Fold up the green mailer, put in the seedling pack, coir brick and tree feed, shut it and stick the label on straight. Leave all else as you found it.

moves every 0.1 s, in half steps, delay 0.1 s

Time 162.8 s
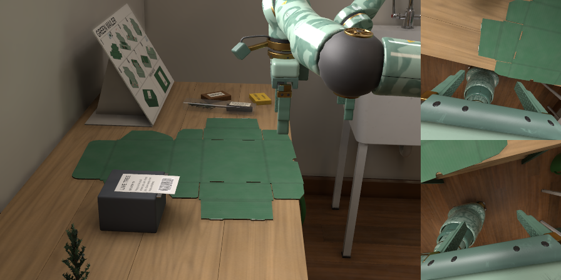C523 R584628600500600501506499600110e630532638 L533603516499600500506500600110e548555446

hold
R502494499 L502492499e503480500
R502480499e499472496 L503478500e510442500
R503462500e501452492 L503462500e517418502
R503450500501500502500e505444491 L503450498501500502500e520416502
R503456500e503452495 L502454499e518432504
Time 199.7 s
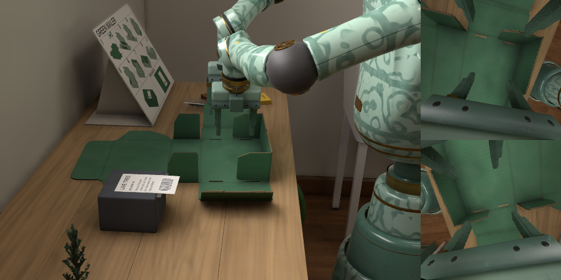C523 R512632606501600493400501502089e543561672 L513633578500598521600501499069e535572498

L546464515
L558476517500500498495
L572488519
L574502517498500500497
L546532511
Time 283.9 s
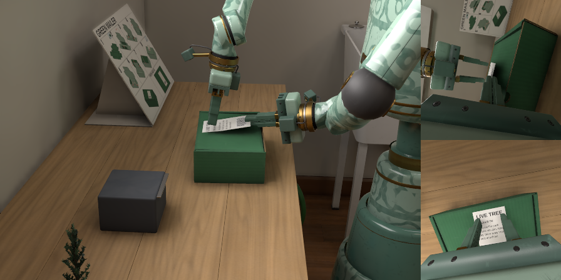C523 R500627579483599501504499600042e536532633 L520626577406517529517598499000e569583497

R500520502 L502500500
R500512500
R500506500
L502500500
hold
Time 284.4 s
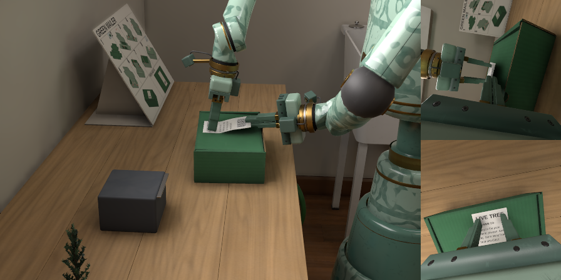C523 R500630579483599501504500600042e536535631 L520626577406517529517598499000e569582498

L502498500500498500516
L502494500
L504490498502500500514
L514492496
L526492492500500500500
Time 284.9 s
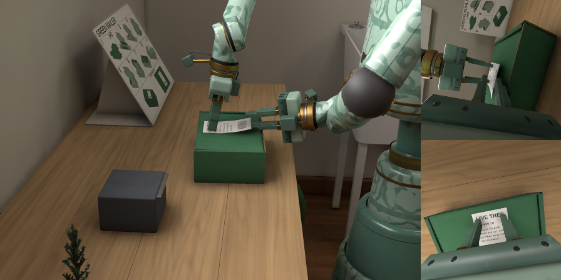C523 R500630579483599501504500600042e536535631 L520625577406517528517598500018e569583498

L538490487
L544488481500500500506
L541480467e509498460
R502502502500500498500 L533472449498502498500e501484442
R510494502500500486500 L521474434496504494500e499472426
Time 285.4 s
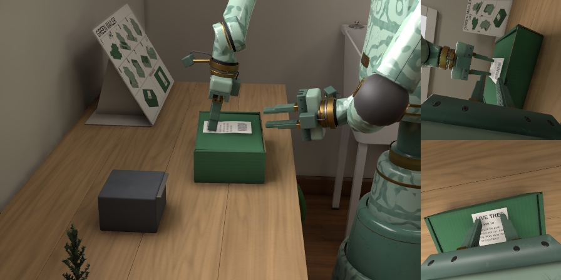C523 R500630579483599501504500600042e536535631 L531621571406518529518598499024e573584491

R522484500500500474500 L511482422496506492503e497460418
R542484497500500480500e498486504 L503488414496508492500e495448414
R554498499500500492500e496482510 L497492410494508492500e497440416
R540514501 L494494408494506492500e501436420
R516520500 L494494408494506492500e507430422
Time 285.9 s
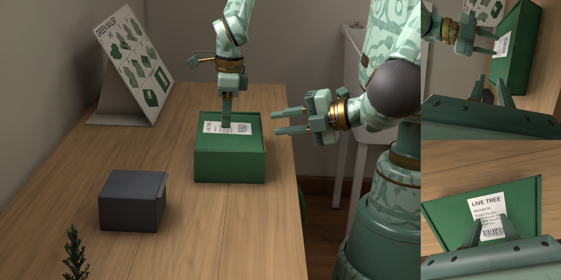C523 R509629579496600500503500600042e536533633 L533617548410527534526596493027e572572469

R502514500 L494494408494506492500e513426426
R502504500 L494494408496506492503e519424430
R512492500 L494494408496506490500e537428431
R526482500 L495494416494506490500e547436439
R544484499 L499496448
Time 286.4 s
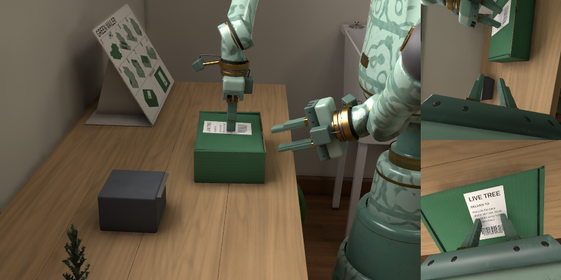C523 R512630579496600500503500600042e536534633 L531616522415536537534593486030e577552448

R556498499
R538514501
R512522500
R502516500
R502500504
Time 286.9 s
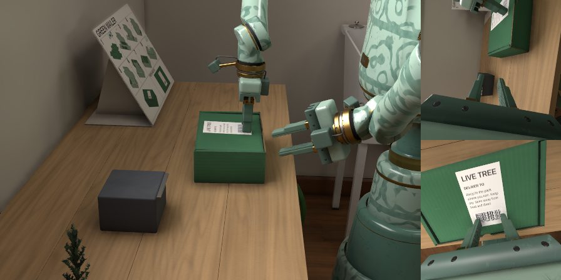C523 R520631579496600500504500600042e536532634 L531616518415538538534593485030e581547444

R504474520 L500498500500502500500
R505446540500500502500 L500498500
R507440560500500506500
R511448574500500506500
R511458586500500506500e522472596
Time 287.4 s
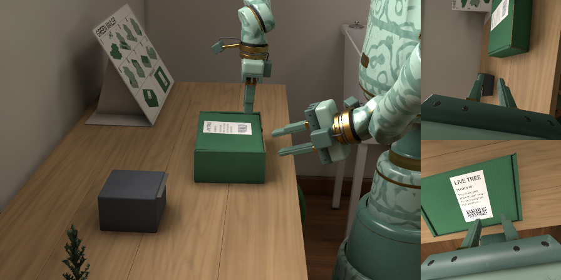C523 R522621589493600500503500600042e536524643 L531616518416538538534593484030e581546444

R512464594502500508500e532484603
R514466598502500508500e540480601
R516466598502500508500e552490605
R514466598502500508500e562492603
R512468590500500508500e568496593
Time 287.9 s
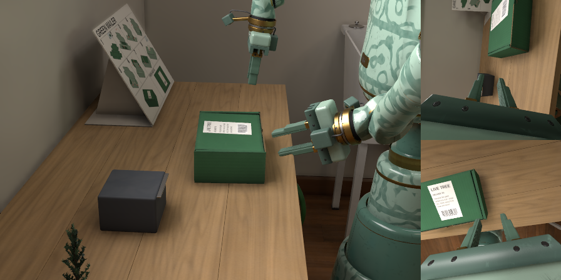C523 R526611614485599500503500600042e545519671 L531616518416538538534593484030e581546444

R509480556
hold
hold
hold
hold
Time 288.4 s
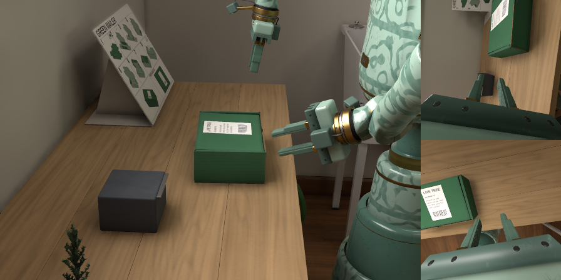C523 R527607624483598500503500600042e555518684 L531616518416538538534593485030e581546444

hold
R500500502
L500500502
hold
hold
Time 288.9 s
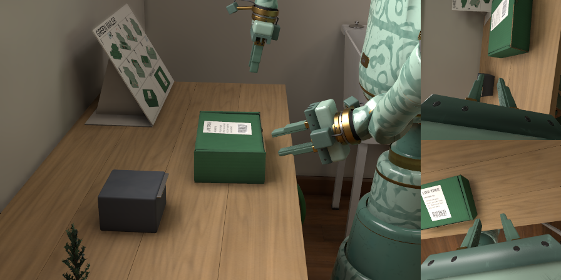C523 R527608624483598500503500600042e555518684 L531616518416538538534593484030e581547444

hold
R500500500
hold
hold
hold
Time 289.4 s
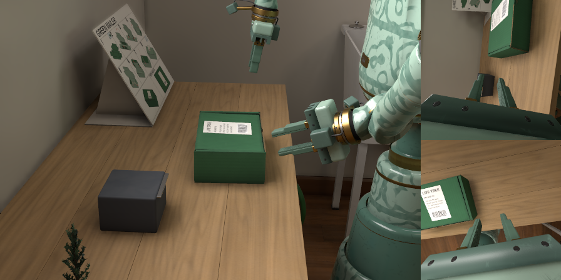C523 R527608624483598500503500600042e555518684 L531616518416538538534593484030e581547444

hold
hold
hold
hold
hold
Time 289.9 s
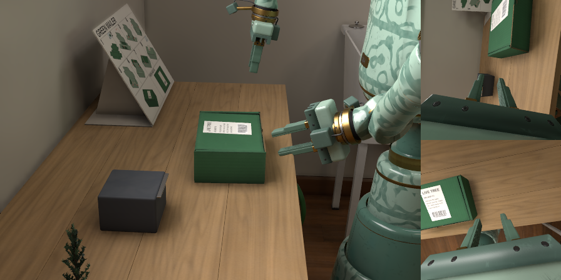C523 R527608624483598500503500600042e555518684 L531616518416538538534593484030e581547444

done
